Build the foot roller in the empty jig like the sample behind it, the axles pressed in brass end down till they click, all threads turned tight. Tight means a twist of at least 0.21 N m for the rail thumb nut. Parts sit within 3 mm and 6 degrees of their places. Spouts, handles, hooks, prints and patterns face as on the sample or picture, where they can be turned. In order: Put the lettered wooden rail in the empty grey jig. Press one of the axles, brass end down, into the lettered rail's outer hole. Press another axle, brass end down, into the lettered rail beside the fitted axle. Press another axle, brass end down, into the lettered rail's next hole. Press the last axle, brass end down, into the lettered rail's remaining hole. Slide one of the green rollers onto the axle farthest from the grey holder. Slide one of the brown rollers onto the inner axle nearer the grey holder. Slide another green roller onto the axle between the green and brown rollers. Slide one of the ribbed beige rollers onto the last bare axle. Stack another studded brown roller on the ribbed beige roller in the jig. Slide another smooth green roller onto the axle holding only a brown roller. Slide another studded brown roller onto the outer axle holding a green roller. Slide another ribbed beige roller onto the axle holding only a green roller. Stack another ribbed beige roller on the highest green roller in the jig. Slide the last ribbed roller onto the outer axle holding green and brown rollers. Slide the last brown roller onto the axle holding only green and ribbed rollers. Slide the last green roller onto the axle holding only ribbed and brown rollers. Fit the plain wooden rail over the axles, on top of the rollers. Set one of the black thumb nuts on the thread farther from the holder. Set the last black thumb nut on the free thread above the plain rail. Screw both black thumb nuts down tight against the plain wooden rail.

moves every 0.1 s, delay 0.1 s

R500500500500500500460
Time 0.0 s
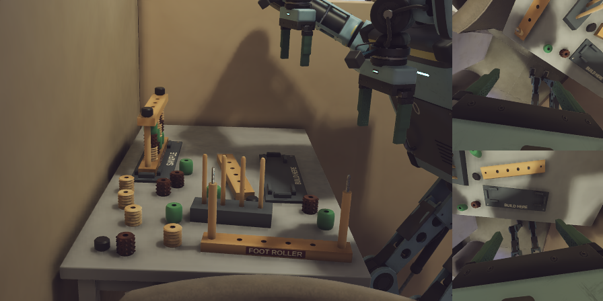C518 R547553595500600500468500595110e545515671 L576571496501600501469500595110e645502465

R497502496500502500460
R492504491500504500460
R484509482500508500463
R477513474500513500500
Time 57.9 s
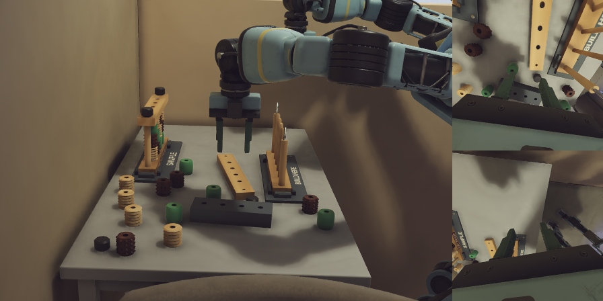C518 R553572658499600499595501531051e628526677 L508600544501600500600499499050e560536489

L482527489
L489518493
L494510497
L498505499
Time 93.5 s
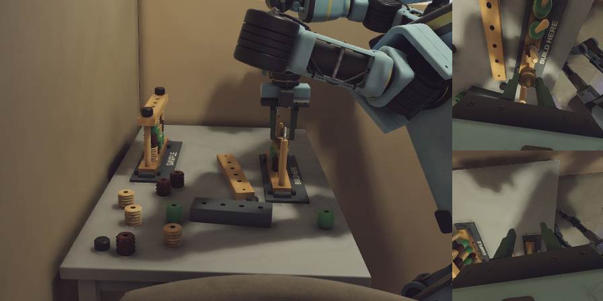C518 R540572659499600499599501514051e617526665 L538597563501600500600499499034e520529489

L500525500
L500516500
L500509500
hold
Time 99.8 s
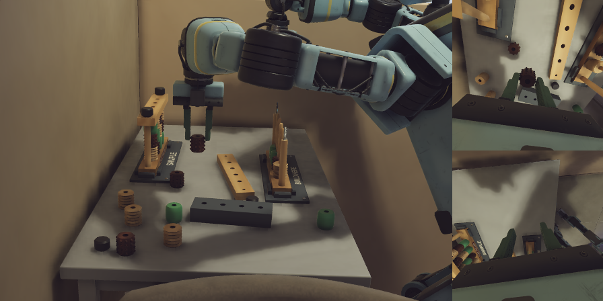C518 R540572659499600499599501514051e617526665 L491592552500600500600500499035e521535482

L545478510
L545480510
L546483511e500493503
L547487511
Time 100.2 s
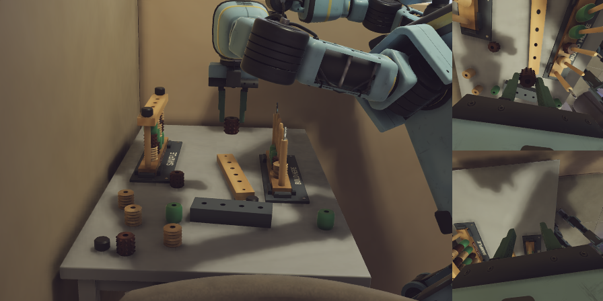C518 R540572659499600499599501514051e617526665 L510582556500600500600500499035e523531481

L547491511
L546493511
L539496510
L530498507
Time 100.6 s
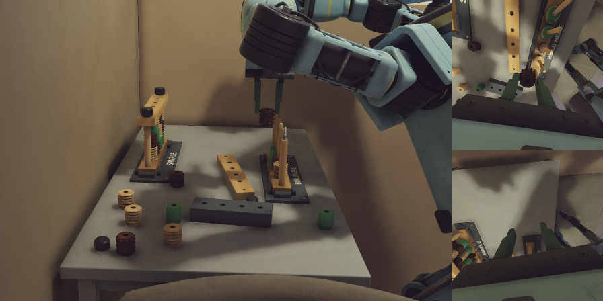C518 R540573659499600499599501514051e617526665 L530578561500600499600500499035e523527484

L520500505
L512500503
hold
hold
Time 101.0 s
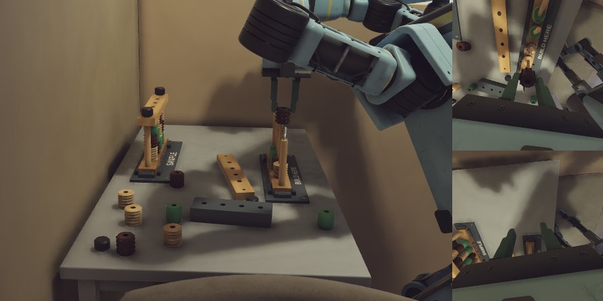C518 R540572659499600499599501514051e617526665 L538578562500600500600499499035e523523487

L500500500
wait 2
L500505500
L500511500
L500514500
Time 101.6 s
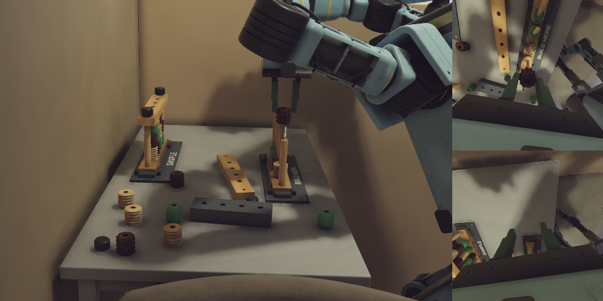C518 R540572659499600499599501514051e617526665 L538579563501600500600499499035e523523487

L500516500
L500522500e496511502
L500530500
L500535500
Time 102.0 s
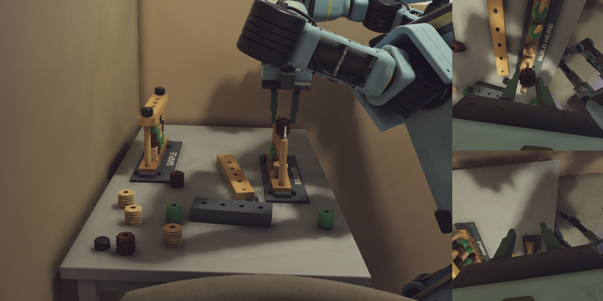C518 R540572659499600499599501514051e617526665 L538587563501600500600499499035e521526488

L500534500
L500527500
L500519500
L500510500
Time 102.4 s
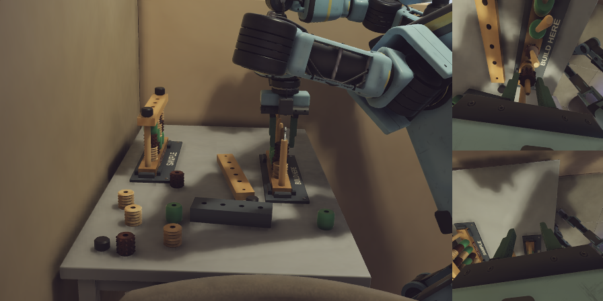C518 R540572659499600499599501514051e617526665 L538601562501600500600499499035e519530490

hold
hold
L500499500500500500512
hold
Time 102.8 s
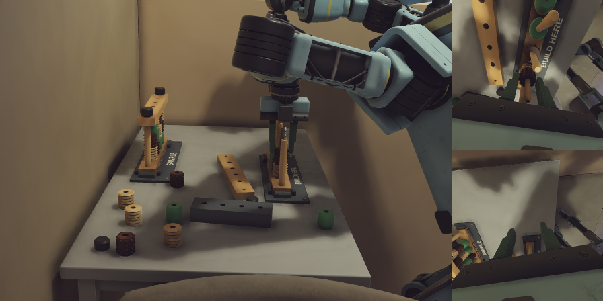C518 R540572659499600499599501514051e617526665 L538603562501600500600499499035e519531490

hold
hold
L500499500
L500491500
L500481500
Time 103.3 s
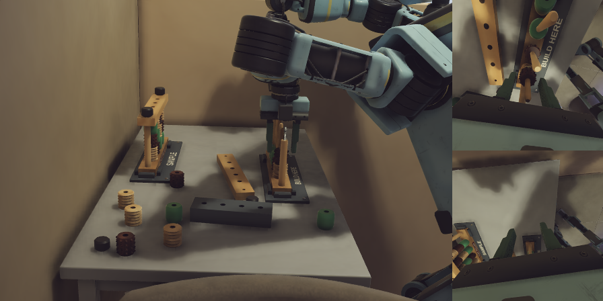C518 R540572659499600499599501514051e617526665 L538603562501600500600499499047e519531490

L500468500e504493494
L500460500
L498462498500502500500
L495468496500504500500
